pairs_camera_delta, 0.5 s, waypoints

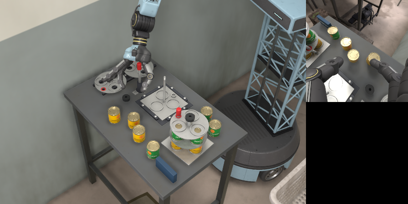R -85 -69 1651, -15 99 7, -97 -16 17, 66, tips 0 -46 176, 30 122 159, 0 43 178, -30 122 159. Base. Camera 1324, 0 -69 -72

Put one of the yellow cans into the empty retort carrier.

position x=-89 y=+68 z=+66 rotation rx=-3.0 ry=-11.2 rz=-11.0 grip=+1 thumb thumb_x=+0 thumb_y=+0 thumb_z=+0 index index_x=+0 index_y=+3 index_z=-3 middle middle_x=+0 middle_y=+0 middle_z=+0 ring ring_x=+0 ring_y=+3 ring_z=-3 | base forward=+0 left=+0 turn_left=+0.0
